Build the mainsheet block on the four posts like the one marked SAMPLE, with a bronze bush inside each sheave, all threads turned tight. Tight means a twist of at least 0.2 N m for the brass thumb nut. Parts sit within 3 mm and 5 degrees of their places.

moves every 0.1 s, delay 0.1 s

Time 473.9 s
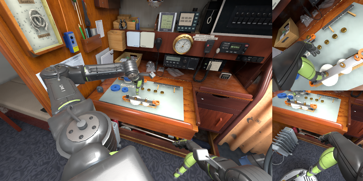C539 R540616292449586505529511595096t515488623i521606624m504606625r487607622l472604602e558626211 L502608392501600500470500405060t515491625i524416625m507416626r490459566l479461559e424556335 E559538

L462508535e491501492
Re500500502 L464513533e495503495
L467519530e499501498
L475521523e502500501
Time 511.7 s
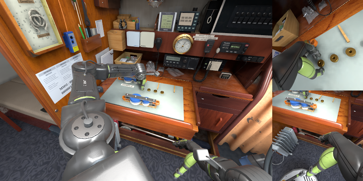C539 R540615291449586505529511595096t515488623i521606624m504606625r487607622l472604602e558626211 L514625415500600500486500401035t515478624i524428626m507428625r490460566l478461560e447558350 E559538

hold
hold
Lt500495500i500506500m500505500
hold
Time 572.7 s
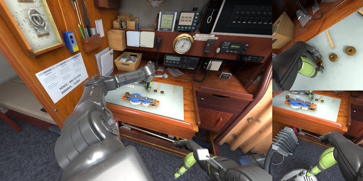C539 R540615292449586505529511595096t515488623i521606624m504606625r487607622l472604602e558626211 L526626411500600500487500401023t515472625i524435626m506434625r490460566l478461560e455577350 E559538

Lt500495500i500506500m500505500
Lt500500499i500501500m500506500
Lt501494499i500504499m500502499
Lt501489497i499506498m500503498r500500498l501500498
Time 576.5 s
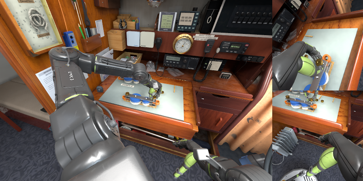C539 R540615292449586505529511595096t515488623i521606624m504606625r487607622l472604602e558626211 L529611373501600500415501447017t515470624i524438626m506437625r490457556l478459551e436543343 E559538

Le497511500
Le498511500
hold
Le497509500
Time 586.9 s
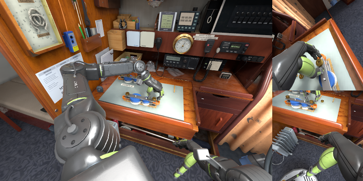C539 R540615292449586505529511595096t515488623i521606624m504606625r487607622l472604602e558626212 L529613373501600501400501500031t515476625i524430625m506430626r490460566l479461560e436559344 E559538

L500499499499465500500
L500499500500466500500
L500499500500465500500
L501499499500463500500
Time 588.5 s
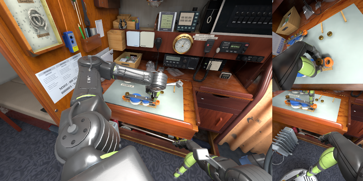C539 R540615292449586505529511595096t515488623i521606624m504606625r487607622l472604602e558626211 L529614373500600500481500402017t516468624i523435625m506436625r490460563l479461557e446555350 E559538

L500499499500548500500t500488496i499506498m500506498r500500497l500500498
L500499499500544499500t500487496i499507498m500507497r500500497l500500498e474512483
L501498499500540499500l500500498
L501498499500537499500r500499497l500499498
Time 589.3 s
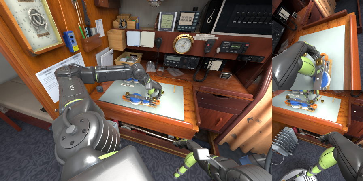C539 R540615291449586505529511595096t515488623i521606624m504606625r487607622l472604602e558626211 L529613373500600501401500483017t515469624i523436625m506436625r490459557l479459552e436559344 E559538

L501499498500540500500i500503499
L501499498500544500500t501490497r500499499
L501499498500548500500e536487516
L501499497500553500500t501488496i499504499m500504498r500499499e546484517
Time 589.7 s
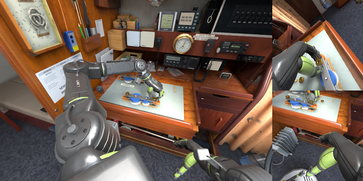C539 R540615291449586505529511595096t515488623i521606624m504606625r487607622l472604602e558626211 L529614373501600501410500543018t515469624i524436624m506437625r490458556l478458551e447555350 E559538

L501499497500555500500t501486496m500505498
L501498497500551500500t501485495i499505499m500505498
L501498497500536501500t500490497i500503499m500503499e537493507
L500498497500501501500t500498500i500501500m500501500
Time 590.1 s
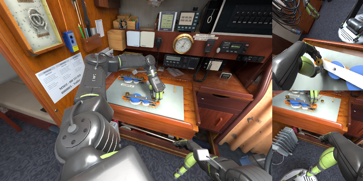C539 R540615291449586505529511595096t515488623i521606624m504606625r487607622l472604602e558626211 L530614373502600501462500592017t516470624i523437625m506438624r490457556l478458551e465550355 E559538

L499498498500496500500t499502500i500498500m500498500
Lt499503500i500496500m500495500
Lt500503500i500495500m500495500
Li500498500
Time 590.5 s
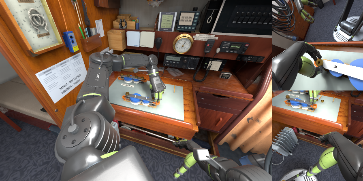C539 R540615291449586505529511595096t515488623i521606624m504606625r487607622l472604602e558626211 L530614373502600501462500593024t515473624i523434624m506435624r490457556l478458551e464551355 E559538

hold
Lt500501500i500500501m500499500r500502502l500501502
Lt500504500i500497500m500496500r500501503l500502505
L500498499i500496500r500500506l500501504
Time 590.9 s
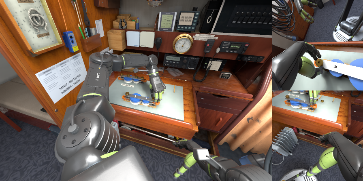C539 R540615292449586505529511595096t515488623i521606624m504606625r487607622l472604602e558626211 L529614373501600501462500593028t515475624i523432625m506431625r490459557l478460552e464551355 E559538

Lr500501506l501501506
Lr500501503
Lr500500502l501501504
Lr500500502
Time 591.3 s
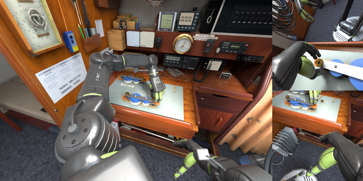C539 R540615292449586505529511595096t515488623i521606624m504606625r487607622l472604602e558626211 L530614373501600501462500593034t515478624i523429625m506428625r490459563l479461559e464550355 E559538

L499498499
Lr500500502
L500498498r500500502
L500498498
hold
L500498499500496500500t500499500i500499500
L500498499500481500500t501494499i500501500m500502500r500500499
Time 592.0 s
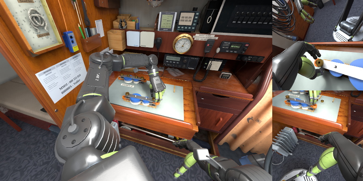C539 R540615292449586505529511595096t515488623i521606624m504606625r487607622l472604602e558626211 L530613373501600501460500592034t515478624i523429625m506428625r490459566l479461559e464551355 E559538

L500498498500465500500t501500500i500499500m500499500r500501500
L498498498500454500500t501494499i500502500m500502500r500500499l500500499
L499498498500450500500t500502501i500498501m500499501r500500501l500500501
L500498499500451499500t500495499i500502500m500503499r500500499l500500499
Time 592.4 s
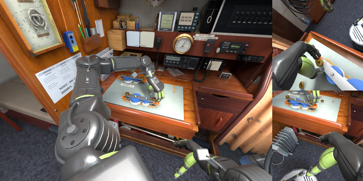C539 R540615292449586505529511595096t515488623i521606624m504606625r487607622l472604602e558626211 L529613373500600501414500552030t516474624i523429625m506429625r490460565l479461559e447555350 E559538

L500498499499455499500t500489497i500505499m500506498r500500497l500500498
L500498498499459499500t500502500i500502500m500501500r500500501l501500500
L500499498500462500500r500500501l500500501
L501499498500464500500t500507502
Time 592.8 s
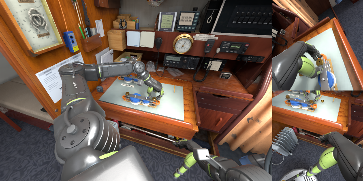C539 R540615292449586505529511595096t515488623i521606624m504606625r487607622l472604602e558626211 L530613373501600501400501493027t515474624i523431625m506431625r490460566l479461559e436558344 E559538

L501499499500465500500e492504494
L500499500500466500500t500501500
L500499500500465500500
L500499499499464500500t500499500
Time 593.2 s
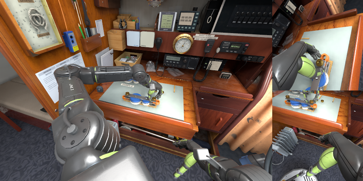C539 R540615292449586505529511595096t515488623i521606624m504606625r487607622l472604602e558626212 L529613373501600501417501445031t515477624i523431625m506430625r490460566l478461560e434559343 E559538

L501499499499462500500
L501499500500458500500
L501499500500454500500t500494500i500505500m500505500
L501500499500449500500e541486519
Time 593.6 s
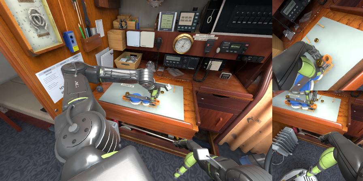C539 R540615292449586505529511595096t515488623i521606624m504606625r487607622l472604602e558626212 L530613373501600500463500407029t515475625i523431625m506431625r490460566l478461560e443556348 E559538

L501500499500448500500t500494500i500505500
L500500499500452501500t500498500i500501500m501500500e548484514
L500501499500464501500t500495498i500502499m500502499r500500499l501500499
L499499499500496501500t501489496i499505498m500505498r500500497l501500497
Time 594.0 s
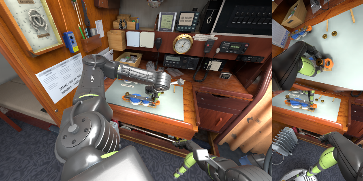C539 R540615292449586505529511595096t515488623i521606624m504606625r487607622l472604602e558626211 L529614373501600501530500404020t515470624i524436625m506434625r490460565l479461559e461550354 E559538

L499499499499527501500t502484495i499507498m500508497
L498498499500546500500t501488497i499506499m500506498r500500497
L499498499501553500500t500487496i499506498r500500497l501499497
L500498499501552500500t499486496i499507498m500506498
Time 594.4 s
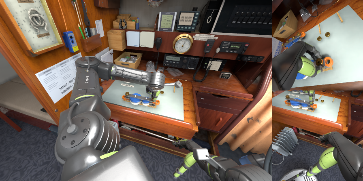C539 R540615292449586505529511595096t515488623i521606624m504606625r487607622l472604602e558626212 L530614373500600500474500404018t516469624i523436625m506436625r490460562l479461556e446555350 E559538

L500499499500548500500t499485496i499509498m500508498r500500497
L500498499500545499500r500500497l500500498
L500498499500542499500
L500499500501538499500e490506492
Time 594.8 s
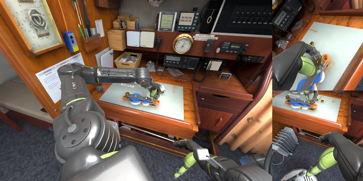C539 R540615292449586505529511595096t515488623i521606624m504606625r487607622l472604602e558626211 L529614373500600500420500440017t515468624i524437625m506435625r491460559l479460553e435559344 E559538

L500499500501536499500t500487496i499506498m499507497r499499498l500499498
L501499499500535499500t500489496i499505498m500506497
L501499499500536500500t500490497i499504499m500505498
L501499499500537500500t500491497m500504498r500498499l500499499
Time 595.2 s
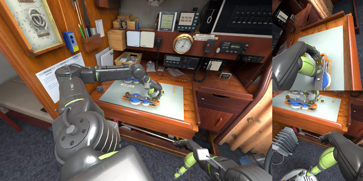C539 R540615292449586505529511595096t515488623i521606624m504606625r487607622l472604602e558626211 L530614373500600500400501495018t515469624i524437625m506436625r490459557l479459551e436559344 E559538

L501499499500539500500t500486496i499505498m500506498
L501499499500543500500t500484495i499507498m500507497
L501499499501548500500
L501498498501553499500e545486517
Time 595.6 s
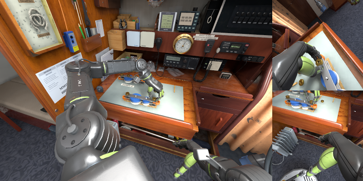C539 R540615292449586505529511595096t515488623i521606624m504606625r487607622l472604602e558626211 L530614373500600501413500549018t515469624i524437625m506436625r490458556l478458551e447555350 E559538

L501498498500555500500
L502498498500551500500
L502498498500538500500t500489497i499504499m500505499
L501498497500506500500t500496499i500501500m500501500
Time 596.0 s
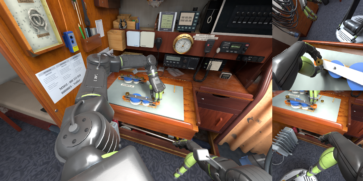C539 R540615291449586505529511595096t515488623i521606624m504606625r487607622l472604602e558626211 L530614373502600500465500594018t516470624i524437625m507437625r490458556l478458551e465551355 E559538

L499499498500494500500t499501500i500499500m500498500
Lt499502500i500496500m500495500
Lt500504500i500495500m500494500
L500499499m500496500
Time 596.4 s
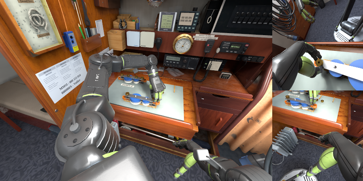C539 R540615291449586505529511595096t515488623i521606624m504606625r487607622l472604602e558626211 L529614373502600500460501592025t515473624i524434625m507433625r490458556l478459551e464552355 E559538

hold
Lt500501500i500498500r500502502l500502502
Lt500503500i500497500m500498500r500502506l500502505
L500498499i500497500m500497500r500500505l500501504
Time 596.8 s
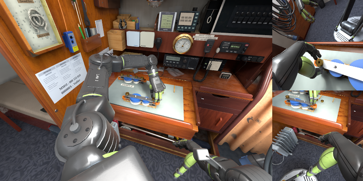C539 R540615292449586505529511595096t515488623i521606624m504606625r487607622l472604602e558626211 L529614373502600500460501592030t515475624i524431625m507431625r490459558l478460553e464552355 E559538

L500497498t500503500r500500503l501500502
Lr500500502l501500504
L499497499i500499500r500500502l501501504
Lr500500502
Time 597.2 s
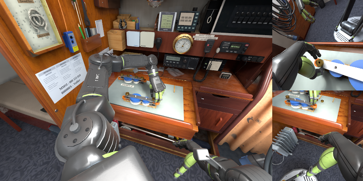C539 R540615292449586505529511595096t515488623i521606624m504606625r487607622l472604602e558626211 L529613373502600500460501592035t515478624i524429625m507428625r490459563l479461558e463552355 E559538

Lr500500502l500500502
Lr500500502
Lr500500502
L500499498500496500500t500499500i500501500r500501502
L500499498500482501500t500494499i500503500m500502500r500501500l500500499
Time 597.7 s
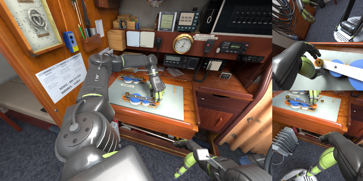C539 R540615292449586505529511595096t515488623i521606624m504606625r487607622l472604602e558626211 L529613373502600500458501591035t515478624i524428625m507428625r490459566l479461560e463552355 E559538

L500498498501466501500t500499500i500501500m500499500r500500501l501500500
L500498498501455501500t501494499i500503499m500503499r500500499l500500499
L500498498500450500500t500501500i500501500m499500500r500500501l500500501
L500498498500451499500i500500501m500502500
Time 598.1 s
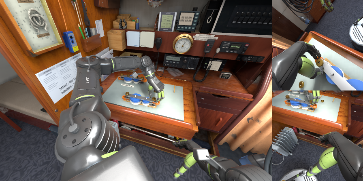C539 R540615292449586505529511595096t515488623i521606624m504606625r487607622l472604602e558626211 L530613373499600501414499551028t515473624i524431625m506430624r490460566l479461559e447555350 E559538

L500498498500455499500t500503501i500499501m500500501
L500498498500459499500
L500499499500463500500
L500499499500465500500e488506491
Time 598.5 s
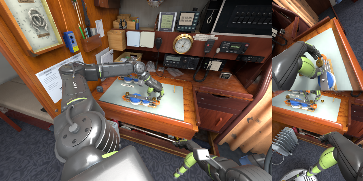C539 R540615292449586505529511595096t515488623i521606624m504606625r487607622l472604602e558626211 L530613373500600501400500492031t515476625i524430626m506430625r490460567l478461560e436558345 E559538

L501499499500466500500
L501499499500467500500
L500499499500466500500
L500499499500464500500
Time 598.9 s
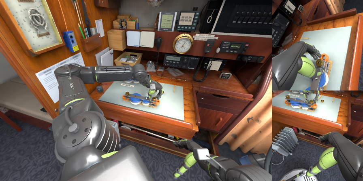C539 R540615292449586505529511595096t515488623i521606624m504606625r487607622l472604602e558626212 L530613373500600500416500446031t515476625i524430626m506430625r490460567l478461560e435558343 E559538

L500499500500462500500
L501499500500458500500
L501499500500454500500t500494500i500507500m500505500
Re500499501 L501500499500449500500e542486519
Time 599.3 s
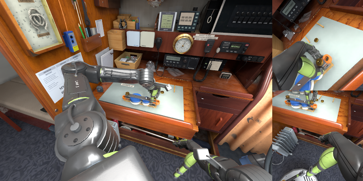C539 R540615292449586505529511595096t515488623i521606624m504606625r487607622l472604602e558626212 L530613373500600500462500407030t515476625i524431626m506431625r490460567l478461560e443556348 E559538

L501501499500447500500t500494500m500505500
L500499500501452501500t500499500i500503499m500501500
L499500498500465501500t500495498i499504498m500502499r500500499l500500499
L499500498500496501500t501490497i499506498m500504498r500500497l501500497
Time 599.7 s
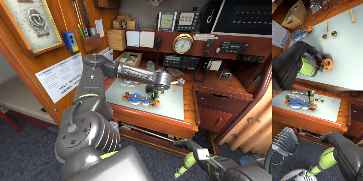C539 R540615292449586505529511595096t515488623i521606624m504606625r487607622l472604602e558626211 L529614373501600500528500404020t515471624i524436626m506434625r490460566l478461560e461551354 E559538

L499499499500527501500t501487496i498508498m499506498
L498499499500546500500t501487496m500506498r500500497
L499499499500553500500t500486496i499509498r500500497l501500497
L499499499500553500500i499509497m500505498r500500497
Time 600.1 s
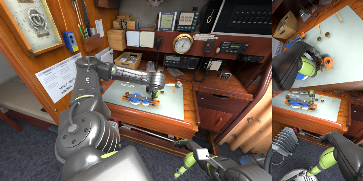C539 R540615292449586505529511595096t515488623i521606624m504606625r487607622l472604602e558626212 L530614373500600500473500404017t516469624i524437626m506436625r490460563l479461557e446555350 E559538

L500499499500549500500r500500497
L500499499500545499500r500500497l500500498
L500499499500541499500
L500498499500538499500r500499497l500500498
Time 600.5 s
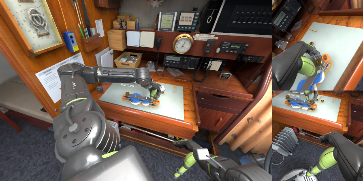C539 R540615292449586505529511595096t515488623i521606624m504606625r487607622l472604602e558626212 L530614373499600500419500441017t516469624i524438625m506436625r491460559l479461554e435558344 E559538

L501498499500536499500
L501499499500535499500
L501498499501535500500i499507498r499499499l500499499
L501498499501536500500t499491497i499505499m500502499
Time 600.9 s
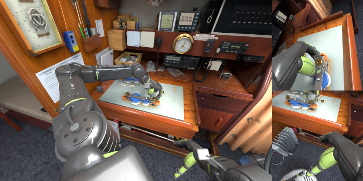C539 R540615292449586505529511595096t515488623i521606624m504606625r487607622l472604602e558626211 L530614373500600501401500489017t516469624i524438625m506436625r491459557l479460552e436558344 E559538

L501499499500539500500r499499499
L501499499500544500500t499489497i499506498m500503499r500499499l500499499
Re500499501 L501499499500548500500t500487496m500504499e536488517
L502499499500553500500t500485495i499507497m500505498r500498499l500499499
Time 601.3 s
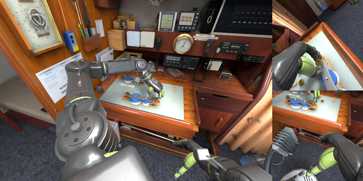C539 R540615292449586505529511595096t515488623i521606624m504606625r487607622l472604602e558626211 L530614373500600501413500550017t515470624i524439625m506436624r490458556l478459551e447555350 E559538

L502498499500555500500i499506498
L502498498499551500500t500484495i498508498m500505498
L502498497500538500500t500488497i499506499m500503499
L501497497500506500500t500497499i500502499m500501500r500501500
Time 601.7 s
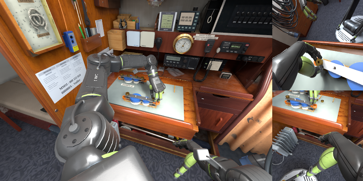C539 R540615291449586505529511595096t515488623i521606624m504606625r487607622l472604602e558626211 L530614373501600500466500594017t516470624i524438625m506437624r490457556l478458551e465551355 E559538

L500498499500494500500t499501500i500499499m500498500
L499499499t499502500i500496500m500495501
Lt500504500i500495500m500495500
Lm500497500
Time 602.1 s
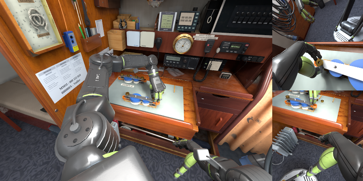C539 R540615291449586505529511595096t515488623i521606624m504606625r487607622l472604602e558626211 L530614373502600500461501592024t515473624i524435625m506433625r490458556l478458551e464552355 E559538

hold
Lt500501500i500498500m500499500r500502502l501502502
Lt500503500i499496500m500497500r500502506l501502505
L499498499i499496500m500496500l500501504
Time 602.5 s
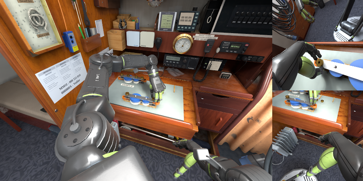C539 R540615292449586505529511595096t515488623i521606624m504606625r487607622l472604602e558626211 L530614373501600500461500592029t515476624i524432625m506431624r490460558l479460553e464552355 E559538

L499497499m500497500l500501503
L500496499m500499501r500500502l500500502
Lr500500502
L500498498r500500502l500500502
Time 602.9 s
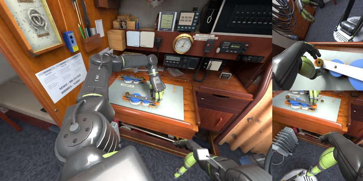C539 R540615292449586505529511595096t515488623i521606624m504606625r487607622l472604602e558626211 L529613373501600500461500592034t515478624i524429625m506428625r490460563l478461556e464552355 E559538

Lr500500502
Lr500500502l500500502
Lr500500502
Lt500503500i500497500m500497500r500500502l501500502
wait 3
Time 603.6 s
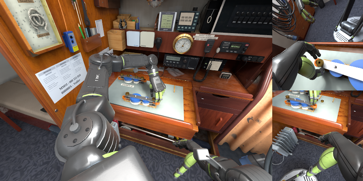C539 R540615292449586505529511595096t515488623i521606624m504606625r487607622l472604602e558626211 L529613373501600500461500592040t515481624i524426625m506426625r490460566l479461560e464552355 E559538

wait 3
L499498499
hold
L500497499
hold
L500497498
L500497498
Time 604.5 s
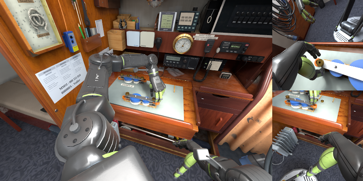C539 R540615292449586505529511595096t515488623i521606624m504606625r487607622l472604602e558626211 L529613373501600500461500592040t515481624i524426625m506426625r490460566l479461560e464552355 E559538

L499497499
L499497499
L500497499
L500496498
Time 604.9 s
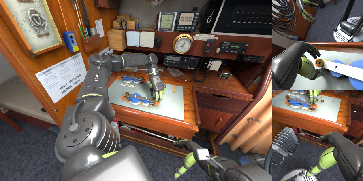C539 R540615292449586505529511595096t515488623i521606624m504606625r487607622l472604602e558626211 L529612373501600500461500592040t515481624i524426625m506426625r490460566l479461560e464552355 E559538

L500496498
L499496499
hold
L500496499
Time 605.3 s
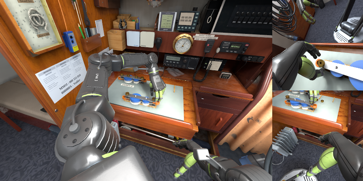C539 R540615292449586505529511595096t515488623i521606624m504606625r487607622l472604602e558626211 L529611373501600500461500592040t515481624i524426625m506426625r490460566l479461560e463551355 E559538

hold
L500496498500497500500
L500496498500484500500
L499496499500470500500
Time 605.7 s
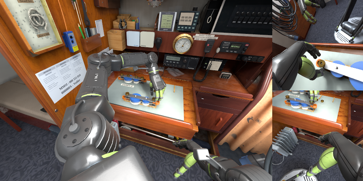C539 R540615292449586505529511595096t515488623i521606624m504606625r487607622l472604602e558626211 L529610373501600500452500588040t515481624i524426625m506426625r490460566l479461560e460552354 E559538

L498497499500460500500
L499497499500455500500
L500497498500453500500
L500496498500452500500
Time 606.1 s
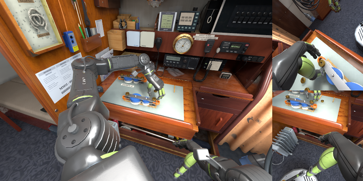C539 R540615292449586505529511595096t515488623i521606624m504606625r487607622l472604602e558626211 L529609373500600501409500542040t515481624i524426625m506426625r490460566l479461560e444555349 E559538

L500497498500454500500
L500497498500457500500e478509486
L500498499500458500500
L500498499500459500500
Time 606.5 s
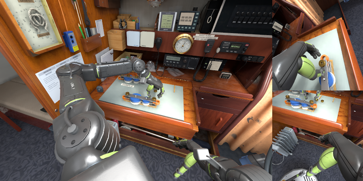C539 R540615292449586505529511595096t515488623i521606624m504606625r487607622l472604602e558626212 L529608373500600501402500478040t515481624i524426625m506426625r490460566l479461560e435559343 E559538

L500499499500460500500
L501499499500461500500
L501499499500467500500
L501498500500481499500
